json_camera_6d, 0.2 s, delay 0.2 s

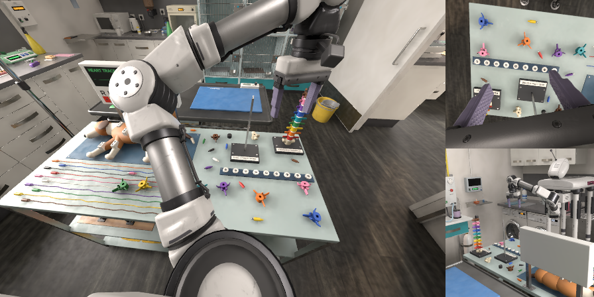R 179 -101 388, 2 77 64, -97 17 -17, 84. Base. Camera 605, 0 -69 -72
{"arm": {"position": [0.179, -0.101, 0.388], "rotation": [0.243, 0.614, -0.751, -0.970, 0.172, -0.173], "gripper": 0.084}, "base": [0.000, 0.000, 0.000]}

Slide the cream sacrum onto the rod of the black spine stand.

{"arm": {"position": [0.194, -0.118, 0.462], "rotation": [0.498, 0.460, -0.735, -0.860, 0.367, -0.354], "gripper": 0.084}, "base": [0.000, 0.000, 0.000]}
